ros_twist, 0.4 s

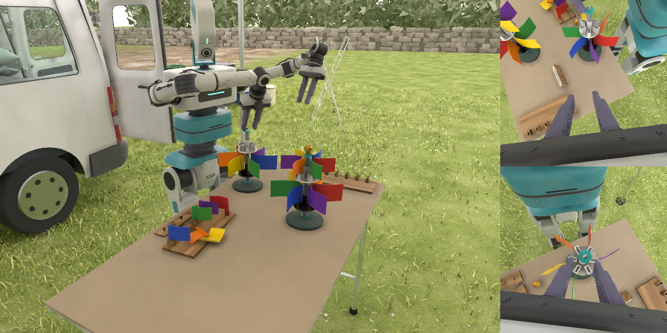R 348 16 1084, -40 14 -91, 33 95 0, 42. L 399 341 1159, -2 -42 -91, -100 5 1, 38. Base. Camera 1439 -1085 1527, -65 66 -38, 71 70 -1

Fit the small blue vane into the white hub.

right_twist: {linear: {x: 0.104, y: -0.149, z: 0.008}, angular: {x: -0.06, y: -0.06, z: -0.60}}
right_gripper: {position: 0.042}
left_twist: {linear: {x: 0.000, y: 0.000, z: 0.000}, angular: {x: 0.00, y: 0.00, z: 0.00}}
left_gripper: {position: 0.038}
cmd_vel: {linear: {x: 0.000, y: 0.000}, angular: {z: 0.000}}
